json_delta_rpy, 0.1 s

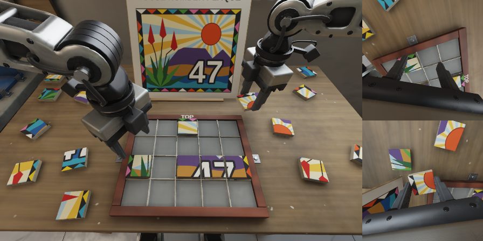R 432 -198 66, 0 -1 -100, -97 -23 0, 51. L 304 103 67, 0 0 -100, 83 -56 0, 66. Base. Head -1 53. Camera 114 -1 387, 61 -1 -80, -2 -100 0

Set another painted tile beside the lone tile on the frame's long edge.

{"right": {"position": {"x": -11.5, "y": 19.0, "z": -1.5}, "rotation": {"roll": 0.2, "pitch": 0.1, "yaw": -2.2}, "grip": 0.42}, "left": {"position": {"x": 0.1, "y": 22.6, "z": 0.0}, "rotation": {"roll": -0.2, "pitch": 0.0, "yaw": -3.5}}}
